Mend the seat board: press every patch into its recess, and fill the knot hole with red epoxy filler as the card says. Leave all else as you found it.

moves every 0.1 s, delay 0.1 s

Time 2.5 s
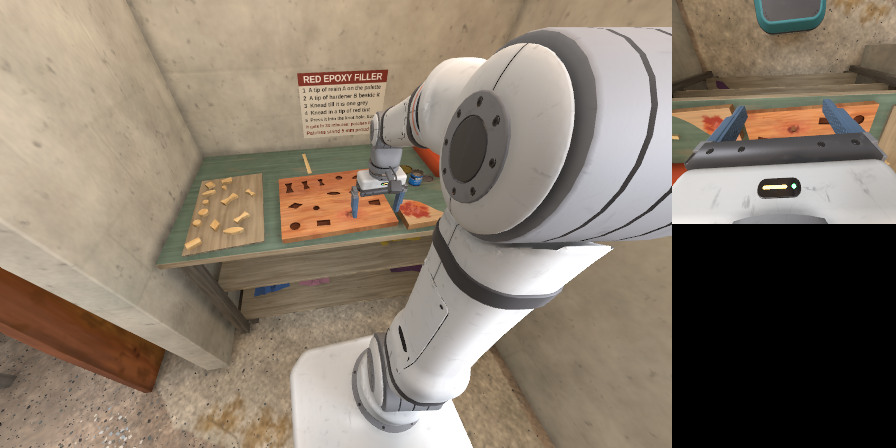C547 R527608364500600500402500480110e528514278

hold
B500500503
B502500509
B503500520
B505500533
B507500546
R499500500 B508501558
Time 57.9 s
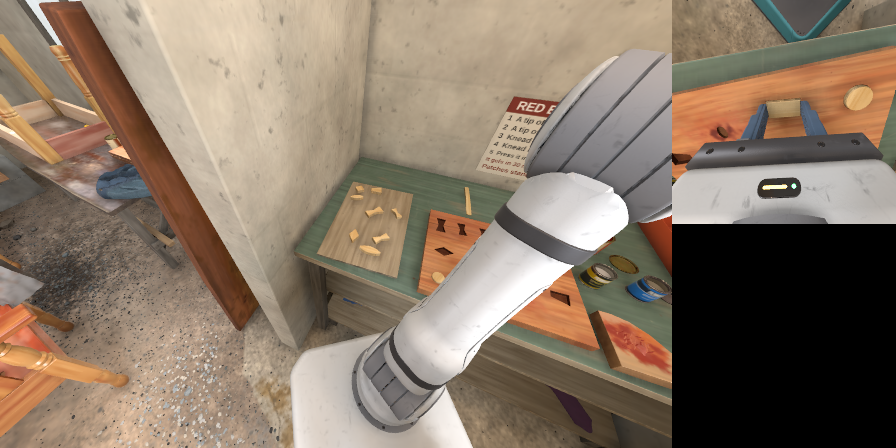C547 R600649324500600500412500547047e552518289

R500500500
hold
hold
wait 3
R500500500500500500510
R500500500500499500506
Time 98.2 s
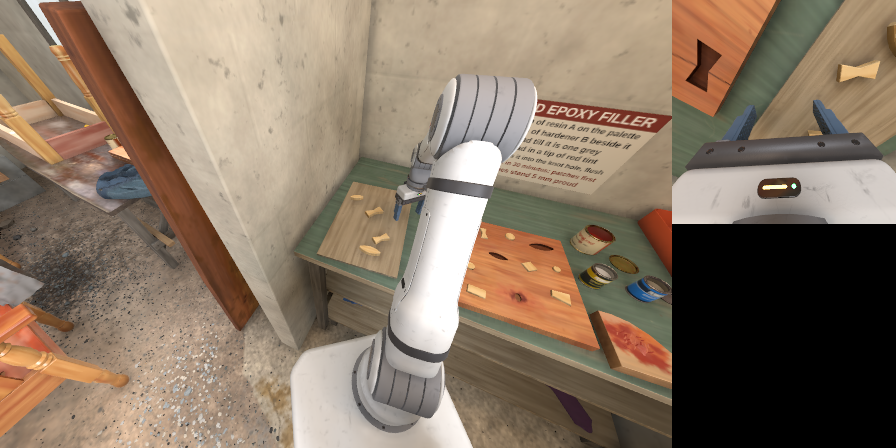C547 R561641395500600499407500464082e542528321

R450503528
R458506525500498501500
R469507518
R480506512
R490504506
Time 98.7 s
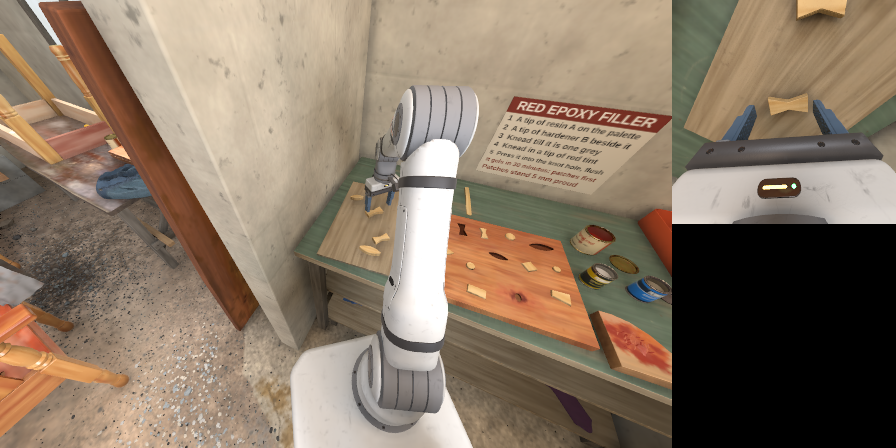C547 R539643408500600500408500460082e533533330

R497502502
hold
hold
hold
R500504500
R500508499
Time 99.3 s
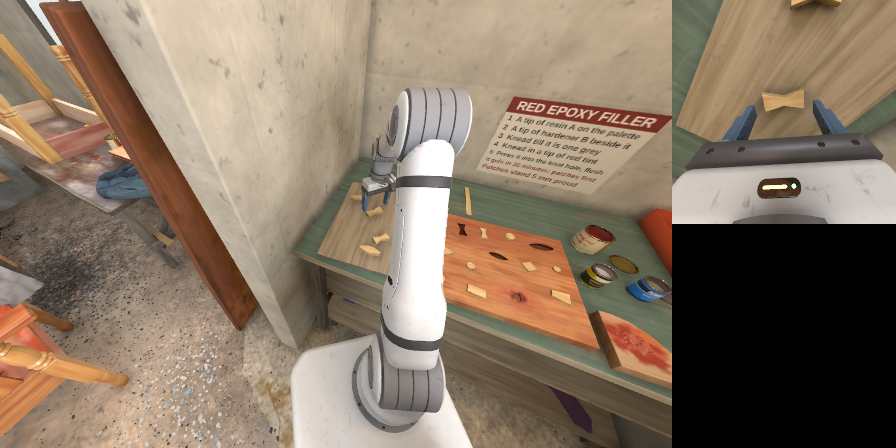C547 R537644409500600500408500460082e531534332

R500511499
R500510500
R500509500
R500508500500500500473
hold
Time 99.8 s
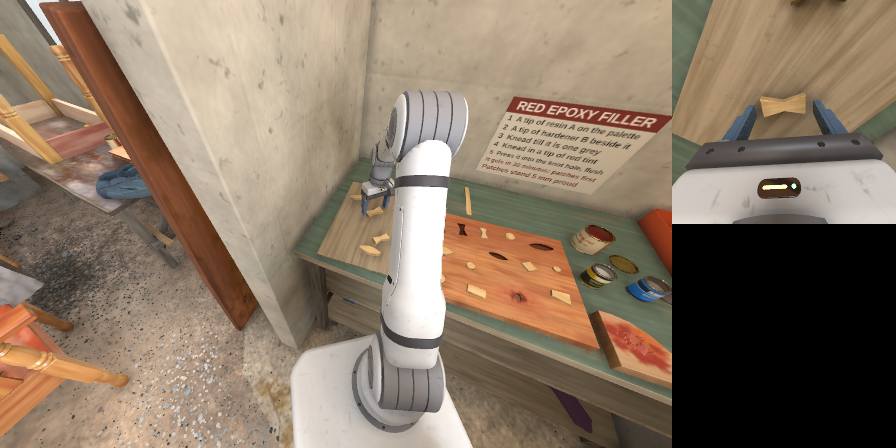C547 R537649409500600500408500460082e532536334

R500501500
hold
hold
hold
R500498500
R500491500
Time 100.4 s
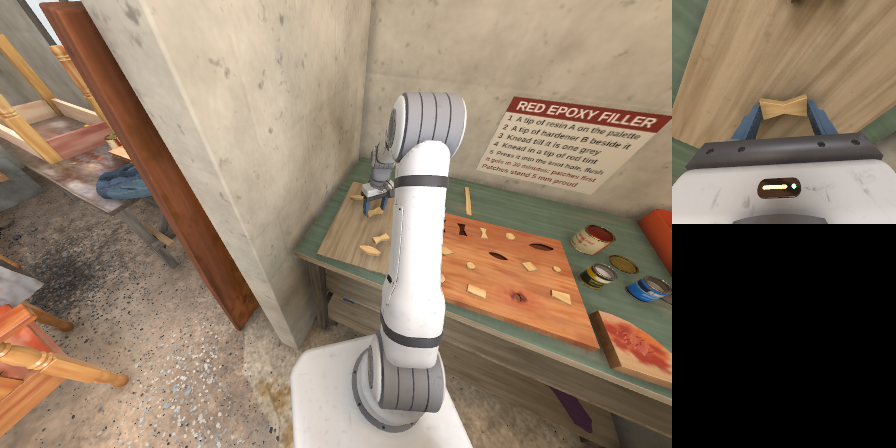C547 R537650409500600500408500460065e532536335

R502483499
R510475496500496500500
R521473493500491500500
R535481489500486500500
R544493486500482500500
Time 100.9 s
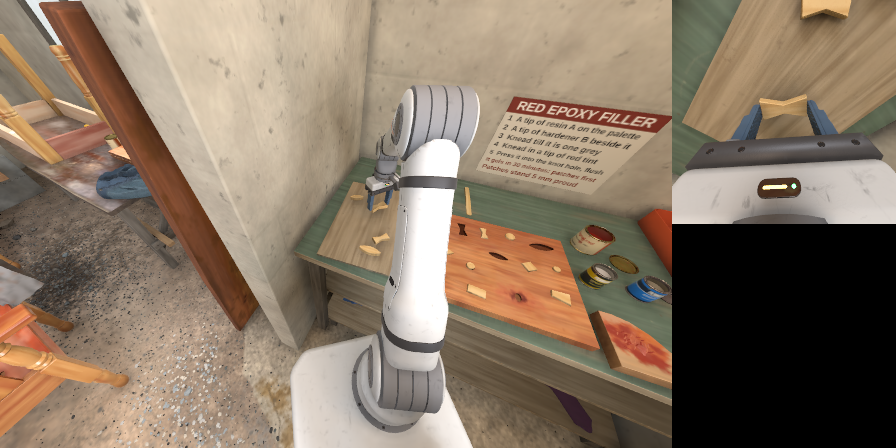C547 R542640408500600500411500455065e533532329

R549500484500480500500
R550501484500479500500
R550500483500479499500
R550500484500479499500
R550500484500479500500
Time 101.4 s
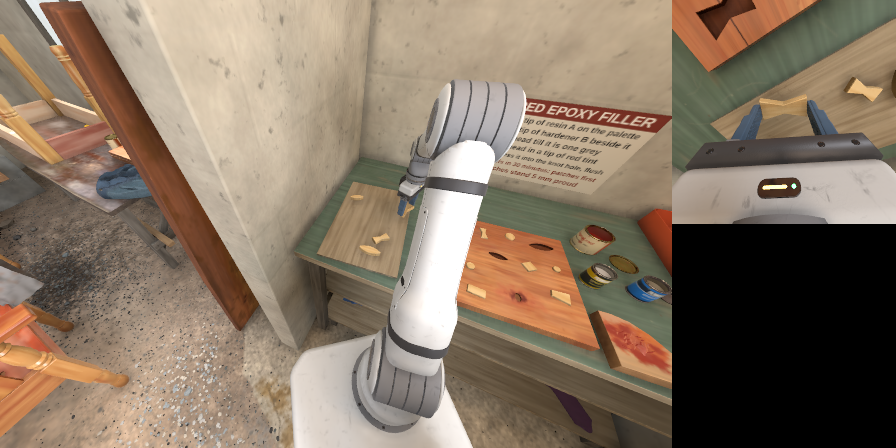C547 R567639399499600500433500426065e544530324

R549501484500480500500
R546504485500482499500
R541506487500485499500
R530509490500491500500
R518510494500496500500
